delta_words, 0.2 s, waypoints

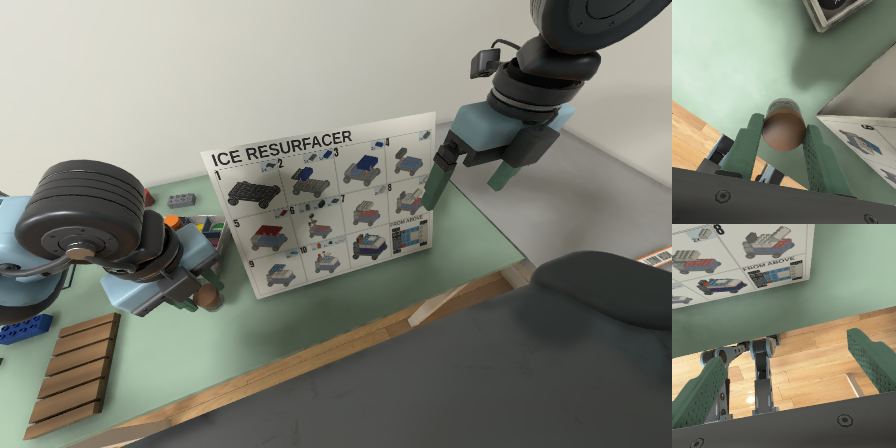R 189 233 236, 0 100 0, 95 0 33, 110. L -217 362 129, 0 100 0, 67 0 74, 37. Base. Camera 477, 0 80 60, 100 0 0

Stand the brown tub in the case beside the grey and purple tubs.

R down 1 tipaway 0 L left 46 away 28 tipnear 1 tipleft 1 close 4 B500500500
